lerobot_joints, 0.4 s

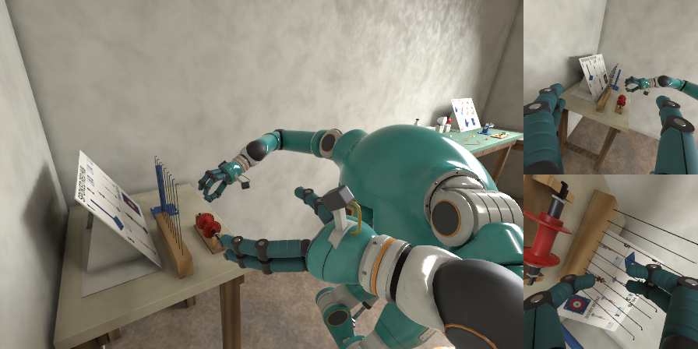R joints 53 83 -20 136 40 -48 24, 555 -188 165, 79 41 -46, 14 61 78, 38, tips 0 -28 129, 12 27 130, -12 27 130. L joints 36 57 40 128 -68 64 -96, 450 239 329, 51 -85 -11, -82 -52 21, 126, tips 0 75 145, 12 -74 147, -12 -74 147. Torso joints 326. Base. Camera 534 548 525, -20 -91 -37, -98 21 2
{"right_j1.pos": 53.4, "right_j2.pos": 83.1, "right_j3.pos": -20.4, "right_j4.pos": 136.2, "right_j5.pos": 39.6, "right_j6.pos": -48.1, "right_j7.pos": 23.8, "right_grip.pos": 30, "right_thumb_x.pos": 0.0, "right_thumb_y.pos": -28.3, "right_thumb_z.pos": 129.4, "right_index_x.pos": 11.5, "right_index_y.pos": 26.9, "right_index_z.pos": 130.4, "right_middle_x.pos": -11.5, "right_middle_y.pos": 26.9, "right_middle_z.pos": 130.4, "left_j1.pos": 35.5, "left_j2.pos": 57.4, "left_j3.pos": 40.2, "left_j4.pos": 128.4, "left_j5.pos": -68.4, "left_j6.pos": 64.0, "left_j7.pos": -95.7, "left_grip.pos": 100, "left_thumb_x.pos": 0.0, "left_thumb_y.pos": 75.1, "left_thumb_z.pos": 145.4, "left_index_x.pos": 11.5, "left_index_y.pos": -74.1, "left_index_z.pos": 146.5, "left_middle_x.pos": -11.5, "left_middle_y.pos": -74.1, "left_middle_z.pos": 146.5, "t1.pos": 325.6, "forward.pos": 0.0, "left.pos": 0.0, "turn_left.pos": 0.0}

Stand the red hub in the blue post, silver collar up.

{"right_j1.pos": 59.3, "right_j2.pos": 83.0, "right_j3.pos": -27.5, "right_j4.pos": 135.4, "right_j5.pos": 48.5, "right_j6.pos": -60.5, "right_j7.pos": 43.3, "right_grip.pos": 30, "right_thumb_x.pos": 0.0, "right_thumb_y.pos": -28.7, "right_thumb_z.pos": 129.4, "right_index_x.pos": 11.5, "right_index_y.pos": 26.8, "right_index_z.pos": 130.4, "right_middle_x.pos": -11.5, "right_middle_y.pos": 26.8, "right_middle_z.pos": 130.4, "left_j1.pos": 35.4, "left_j2.pos": 57.2, "left_j3.pos": 40.1, "left_j4.pos": 128.4, "left_j5.pos": -68.5, "left_j6.pos": 64.0, "left_j7.pos": -95.8, "left_grip.pos": 100, "left_thumb_x.pos": 0.0, "left_thumb_y.pos": 75.2, "left_thumb_z.pos": 145.4, "left_index_x.pos": 11.5, "left_index_y.pos": -74.1, "left_index_z.pos": 146.5, "left_middle_x.pos": -11.5, "left_middle_y.pos": -74.1, "left_middle_z.pos": 146.5, "t1.pos": 326.5, "forward.pos": 0.0, "left.pos": -0.2, "turn_left.pos": 0.0}
